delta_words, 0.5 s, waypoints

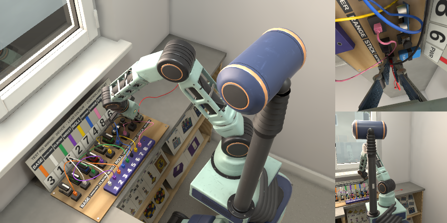R -128 1133 996, 24 86 45, -87 -1 49, 11. Base. Camera 1187, 0 74 67, 100 0 0

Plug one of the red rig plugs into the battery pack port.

R left 1 down 1 tipaway 0 open 15 B500500500
